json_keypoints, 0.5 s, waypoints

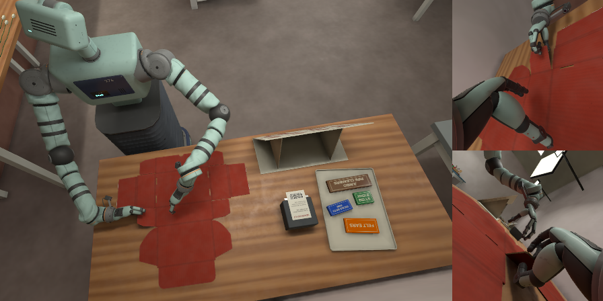R 562 47 29, 9 69 -72, 10 72 69, 14, tips 14 20 91, 14 58 92, 5 37 62. L 548 214 63, -2 1 -100, -68 73 2, 81, tips 13 10 103, 17 -85 105, 3 -90 105. Base. Camera 821 407 1053, -43 3 -90, 16 99 -4
{"right": {"points": [551.5, -35.8, 115.8, 560.5, 34.2, 17.2, 563.8, 58.9, 41.0], "thumb": [13.7, 20.4, 90.8], "index": [14.0, 58.3, 92.1], "middle": [5.0, 36.5, 62.2]}, "left": {"points": [549.7, 212.7, 182.9, 513.4, 250.3, 63.7, 582.1, 176.9, 62.1], "thumb": [12.9, 10.4, 103.3], "index": [17.3, -85.4, 105.4], "middle": [3.1, -89.7, 105.5]}, "base": [0.0, 0.0, 0.000]}

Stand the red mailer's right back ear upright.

{"right": {"points": [551.3, -36.1, 116.0, 561.0, 37.2, 20.7, 563.3, 55.0, 37.8], "thumb": [14.5, 25.3, 90.8], "index": [15.4, 47.2, 92.3], "middle": [5.0, 36.5, 62.7]}, "left": {"points": [549.3, 213.1, 183.0, 513.2, 250.7, 63.8, 581.9, 177.2, 62.3], "thumb": [13.0, 9.8, 103.3], "index": [17.5, -89.0, 103.7], "middle": [3.0, -89.9, 105.4]}}
